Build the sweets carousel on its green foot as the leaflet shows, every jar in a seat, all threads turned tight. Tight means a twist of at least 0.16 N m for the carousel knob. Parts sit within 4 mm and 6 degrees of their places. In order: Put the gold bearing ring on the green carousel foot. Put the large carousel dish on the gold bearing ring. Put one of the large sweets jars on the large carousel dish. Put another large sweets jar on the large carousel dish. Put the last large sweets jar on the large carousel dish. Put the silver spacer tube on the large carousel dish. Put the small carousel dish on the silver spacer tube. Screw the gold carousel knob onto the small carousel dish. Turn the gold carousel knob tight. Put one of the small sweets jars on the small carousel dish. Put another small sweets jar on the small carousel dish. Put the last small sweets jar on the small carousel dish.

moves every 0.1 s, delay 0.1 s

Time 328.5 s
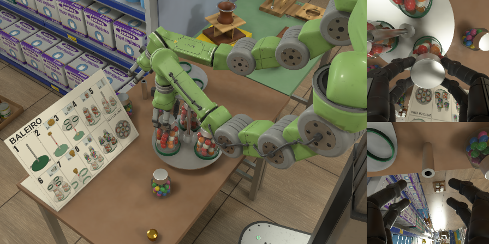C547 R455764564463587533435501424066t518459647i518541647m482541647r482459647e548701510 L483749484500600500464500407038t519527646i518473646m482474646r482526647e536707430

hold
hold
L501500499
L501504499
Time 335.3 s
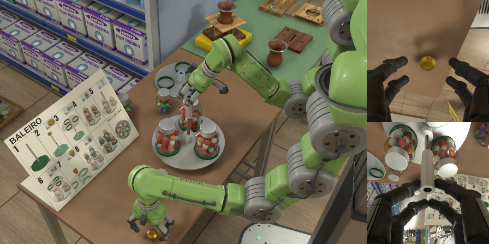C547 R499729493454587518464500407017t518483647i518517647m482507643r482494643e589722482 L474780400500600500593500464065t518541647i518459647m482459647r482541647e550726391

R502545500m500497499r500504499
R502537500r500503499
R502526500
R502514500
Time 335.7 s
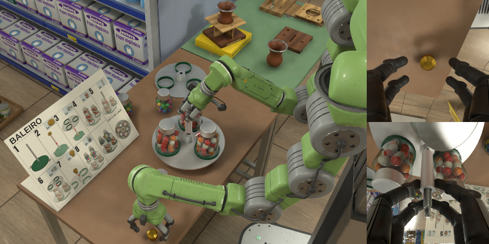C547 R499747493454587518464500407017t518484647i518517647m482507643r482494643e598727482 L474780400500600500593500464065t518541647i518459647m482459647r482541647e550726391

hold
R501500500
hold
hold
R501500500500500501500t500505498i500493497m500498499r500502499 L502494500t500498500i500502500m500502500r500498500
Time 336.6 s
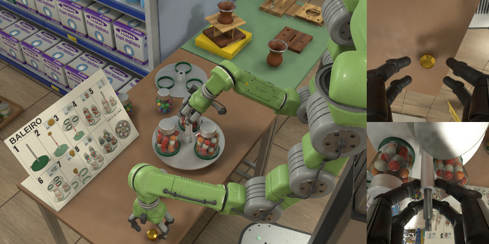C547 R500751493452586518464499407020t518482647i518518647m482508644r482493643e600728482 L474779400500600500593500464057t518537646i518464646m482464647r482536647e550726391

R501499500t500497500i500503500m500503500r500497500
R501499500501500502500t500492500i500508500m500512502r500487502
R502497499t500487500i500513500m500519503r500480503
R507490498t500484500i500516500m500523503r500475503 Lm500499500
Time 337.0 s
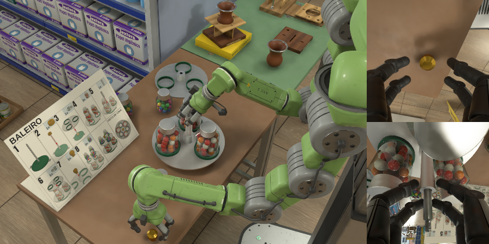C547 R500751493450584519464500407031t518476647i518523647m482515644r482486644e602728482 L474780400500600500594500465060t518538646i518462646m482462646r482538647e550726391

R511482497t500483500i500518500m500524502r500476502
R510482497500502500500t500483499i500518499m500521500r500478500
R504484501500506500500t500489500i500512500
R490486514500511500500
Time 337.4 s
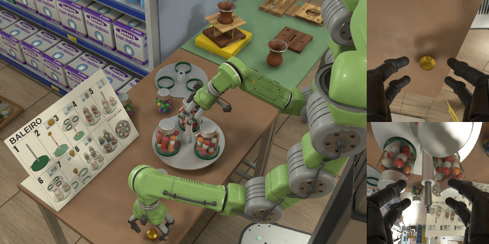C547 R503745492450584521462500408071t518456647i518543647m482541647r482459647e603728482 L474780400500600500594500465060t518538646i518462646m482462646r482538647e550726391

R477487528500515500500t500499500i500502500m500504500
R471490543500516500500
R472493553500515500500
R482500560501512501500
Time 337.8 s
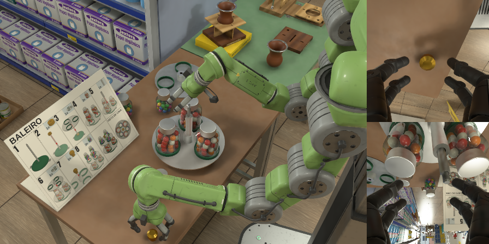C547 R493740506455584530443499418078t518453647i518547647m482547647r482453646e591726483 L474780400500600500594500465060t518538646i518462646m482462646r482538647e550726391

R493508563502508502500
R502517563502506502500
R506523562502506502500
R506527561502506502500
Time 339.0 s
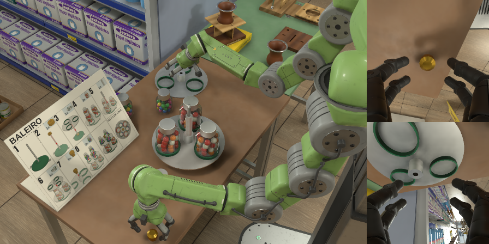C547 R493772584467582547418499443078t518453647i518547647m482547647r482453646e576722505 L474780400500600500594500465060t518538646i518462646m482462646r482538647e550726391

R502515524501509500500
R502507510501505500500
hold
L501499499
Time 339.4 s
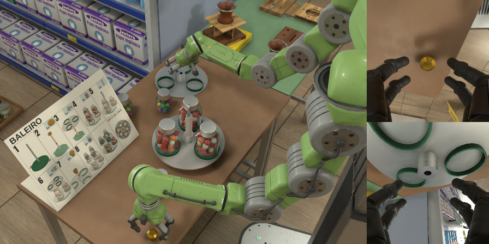C547 R494778593472581551413500451078t518453647i518547647m482547647r482453646e571717512 L474780400500600500594500465060t518538646i518462646m482462646r482538647e550726391

R501499499
hold
hold
R500500499
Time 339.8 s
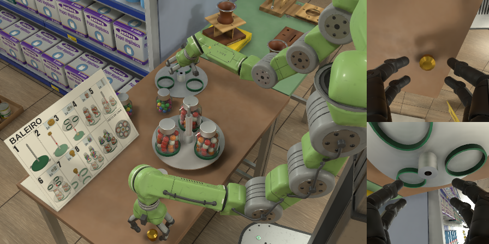C547 R494778593471581551413500451078t518453647i518547647m482547647r482453646e571717512 L474780400500600500594500465060t518538646i518462646m482462646r482538647e550726391

R499500499 L500500499
hold
hold
hold
R502506499t500506500i500495500m500495500r500506501 L501494499500501500500
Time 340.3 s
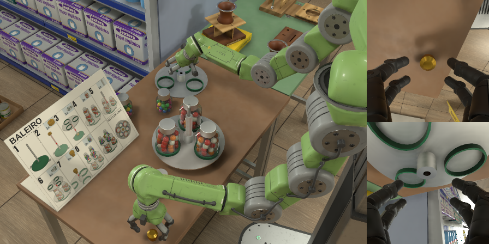C547 R493778593471581551413500451078t518453647i518547647m482547647r482453646e570717512 L474780400500600500594500465060t518538646i518462646m482462646r482538647e550726391

R503514499501500500500t500512500i500489500m500489500r500512501 L501490499
R503517500t500512500i500488500m500488500r500512500 L501497499
R501514500t500512500i500488500m500488500r500512500 L501506500
R501509499t500512500i500488500m500488500r500512500 L501506500
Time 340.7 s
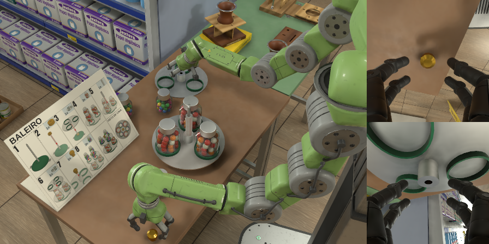C547 R494783593472581551413500451060t518463647i518539647m482539647r482462647e570717512 L474778400500600500593500464060t518538646i518462646m482462646r482538647e550726391

R501504499t500512500i500488500m500488500r500512500
Rt500512500i500488500m500488500r500512500 L501500499
Rt500512500i500488500m500487500r500513500
Rt500505500i500492500m500489500r500505500
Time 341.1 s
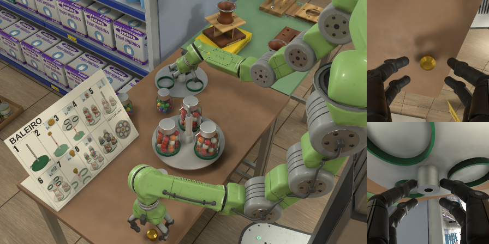C547 R494786593472581551413500451032t518477647i518525647m482525647r482476647e570717513 L474780400500600500593500464060t518538646i518462646m482462646r482538647e550726391

Rt500499499i500500499m500494500r500506500
Rt500509497i500488496m500492497r500508497
Rt500521492i500471488m500478489r500525489
Rt500532485i500457478m500465478r500537478
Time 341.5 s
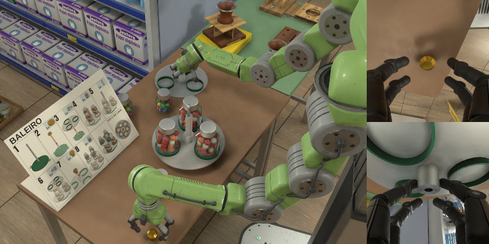C547 R494786593472581551413500451030t518478647i518524647m482515647r482484646e570717513 L474780400500600500593500464060t518538646i518462646m482462646r482538647e550726391

R501497499t500535481i500453472m500466477r500534476
R501491499t500534482m500472481r500528481
R500482499t500532483i500454474m500473483r500527482
R500468498500497501500i500455475m500474483r500526483
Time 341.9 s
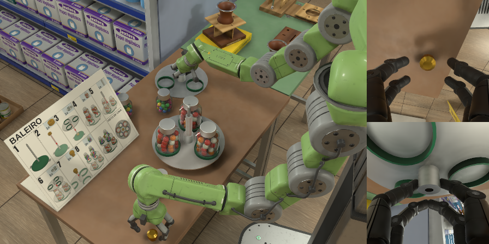C547 R494785593472581551413500451026t518481647i518523647m482505641r482496641e570717512 L474780400500600500593500464060t518538646i518462646m482462646r482538647e550726391

R501458494500494501500t500531484i500456476m500475484r500525484
R503454486500491500500
R503451479501489500500t500530485i500457477m500475485r500524485
R503454472501488500500m500476485
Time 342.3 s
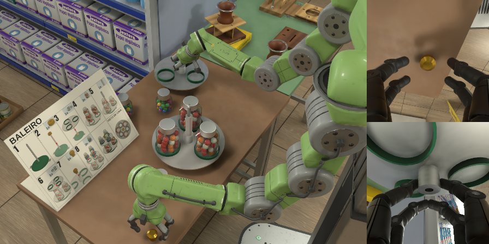C547 R494770590467581549417500445026t518481647i518524647m482505641r482496642e574720509 L474780400500600500593500464060t518538646i518462646m482462646r482538647e550726391

R503456467500488500500
R503460463500488500500
R503462461500487501500
R504465459500487500500
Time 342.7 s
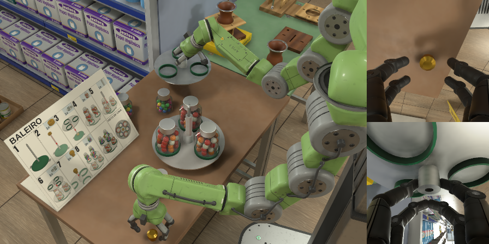C547 R495753577459580543428500431026t519481647i518524647m482505642r482496642e580722503 L474780400500600500593500464060t518538646i518462646m482462646r482538647e550726391

R504466458500486500500
R503467457499486500500
R503467457499486500500t500529486i500458478m500477486r500523486
R503468457499485499500
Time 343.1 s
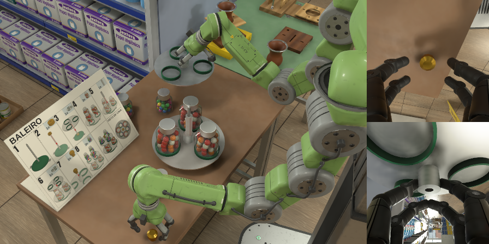C547 R496739559451580535442500418026t519481647i518524647m482505642r482496642e584723498 L474780400500600500593500464060t518538646i518462646m482462646r482538647e550726391

R503469455499484499500
R503472454499485499500
R503474453499486499500
R503478451500486500500
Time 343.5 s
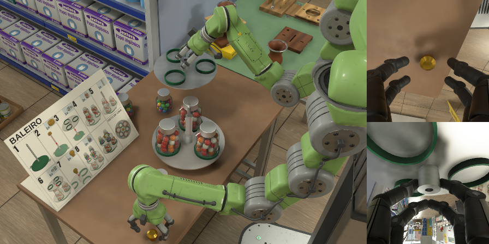C547 R497727541446581523461500408026t519481647i518524647m482505642r482495642e585722494 L474780400500600500593500464060t518538646i518462646m482462646r482538647e550726391

R503482450500486500500
R504489449499488499500
R505495447499490499500
R505503448499491500500
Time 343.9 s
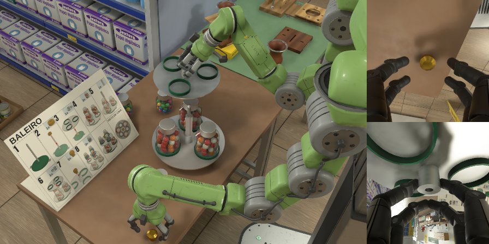C547 R498720519443581513479501402026t519481647i518524647m482505642r482495642e587721490 L474780400500600500593500464060t518538646i518462646m482462646r482538647e550726391

R505507449499492501500
R505509456499492500500
R504509465500492500500
R503507479500492500500
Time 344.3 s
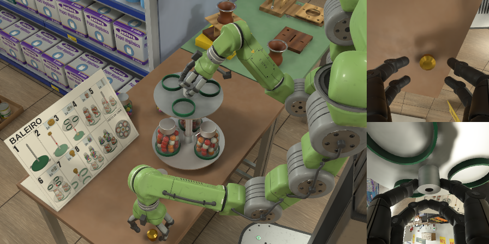C547 R499723498442581506491500400026t519481647i518524647m482505642r482495642e593723484 L474780400500600500593500464060t518538646i518462646m482462646r482538647e550726391

R502503490499494500500
R502500498499496500500
hold
L501499500
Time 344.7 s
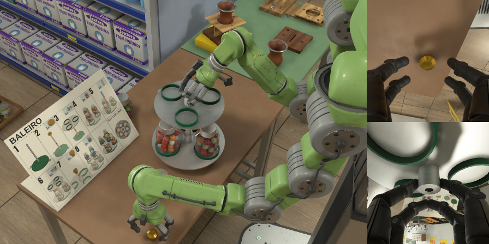C547 R500725492441581501499500400026t519481647i518524647m482505642r482495642e595724484 L474780400500600500593500464060t518538646i518462646m482462646r482538647e550726391

hold
hold
hold
R502498499
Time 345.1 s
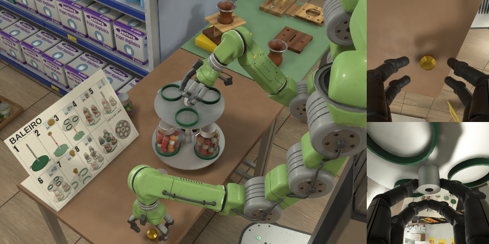C547 R500725492441581500500500400026t519481647i518524647m482505642r482495642e595724484 L474780400500600500593500464060t518538646i518462646m482462646r482538647e550726391

L502499500
R502498500i501458478
Ri501458478
R502498500i501458478
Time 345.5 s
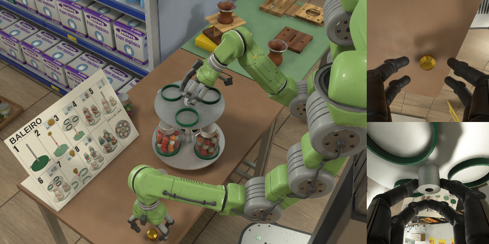C547 R500725492441581500500500400026t519481647i518524647m482505642r482495642e595724484 L474780400500600500593500464060t518538646i518462646m482462646r482538647e550726391

Ri501458478
Ri501458478
R501498501i501458478
R501499502500499500500i501458478
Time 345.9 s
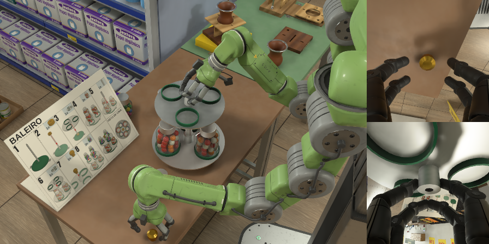C547 R500725492441581500500500400026t519481647i518524647m482505642r482495642e595724484 L474780400500600500593500464060t518538646i518462646m482462646r482538647e550726391

R501501502i502458478
R501504501i502458478
R501508500i502458478
R502511499i502458478
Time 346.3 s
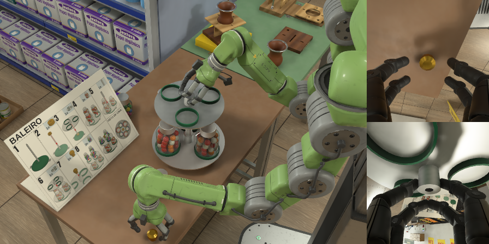C547 R500726493441581500501500400026t519481647i518524647m482505642r482495642e596724484 L474780400500600500593500464060t518538646i518462646m482462646r482538647e550726391

R502512499i502458478
R502515500i502458478
R502521500i502458478
R502522500i502458478
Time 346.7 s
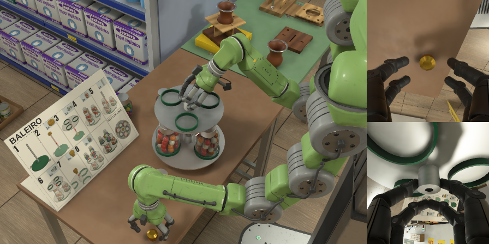C547 R499733493441581500501500400026t519481647i518524647m482505642r482495642e599726483 L474780400500600500593500464060t518538646i518462646m482462646r482538647e550726391

R502517500i502458478
R502510500i502458478
Ri502458478
Ri502458478
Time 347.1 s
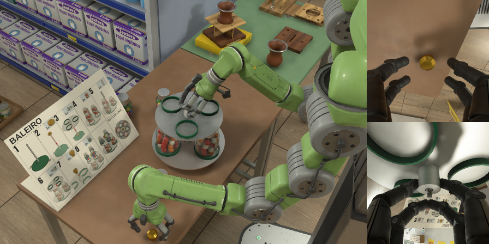C547 R500740493441581500501500400026t519481647i518524647m482505642r482495642e603727483 L474780400500600500593500464060t518538646i518462646m482462646r482538647e550726391

Ri502458478
Ri502458478
R501501500t500515494i501477492m500488494r500512494 L501504500t500495500i500505500m500506500r500494500
R501501500500500501500t500499500i500499500m500499500r500501500 L501512500t500489500i500511500m500511500r500489500
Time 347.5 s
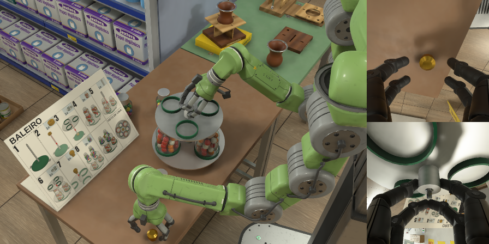C547 R500741493441581500501500400026t519481647i518524647m482505642r482495642e603727483 L474780400500600500593500464060t518538646i518462646m482462646r482538647e550726391

R502500500500500502500i500501500m500501500r500499500 L501517500t500488500i500512500m500512500r500488500
Rt500499500i500501500m500501500r500499500 L500519500500499501500t500489500i500511500m500512500r500488500
R501501500500500502500t500499500i500501500m500501500r500499500 L500515500t500489500i500511500m500512500r500488500
Rt500498500i500502500m500502500r500498500 L501508500t500489500i500511500m500512500r500488500
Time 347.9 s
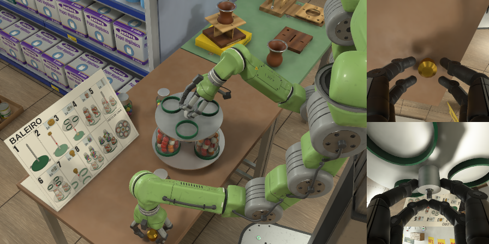C547 R500741493440580500501500400031t519479647i518526647m482508643r482493643e604728482 L474788400500600500593500465035t518525646i518474646m482475646r482525647e550726391

R502499500500500502500t500491499i500508499m500514502r500485502 L501503500t500498500i500502500m500501500r500498499
R502499500500500502500t500487499i500513499m500522503r500477503 Lt500496499i500507499m500507498r500492498
R505495500t500484499i500516499m500527503r500473503 L501499500t500498500i500501500m500502500r500497500
R511487500t500483500i500517500m500526502r500474502 Lt500496500i500504500m500504500
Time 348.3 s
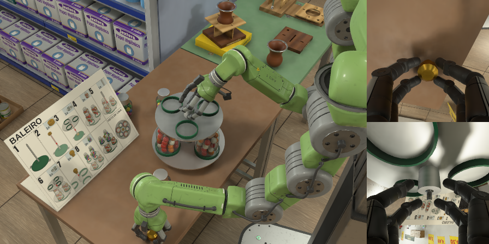C547 R500741493438578500501500400050t519469646i518535647m482522645r482478645e606728482 L474789400500600500593500465020t518518646i518482646m482482646r482517646e551727391

R514483501500498500500t500486500i500514500m500521501r500479501 Lt500500501i500501500m500500501
R512484502500497499500i500508500 Lt500496499i500507498m500506498r500494498
R508487510500492496500i500502500 L501494500t500495498i500508497m500507497r500492497
R504487523501486493500i500498500 L501486500r500493497
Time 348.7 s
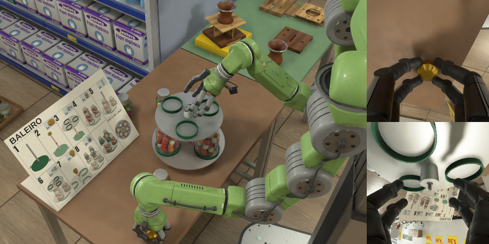C547 R505735493439579498504500400081t519453646i518550647m482546646r482455647e608727482 L474789400500600500594500465015t518516646i518484646m482485646r482514646e551727391

R499487538502481490500 L502478506t500495498i500508497m500507498r500493497
R496488551502477489500r500499500 L505475516t500494497i500510496m500508497r500491496
R492492558502475491500 L508471528500501499500t500493496i500512495m500509496r500490495
R487502560503473493500 L511464538t500491496i500514494m500510495r500488494
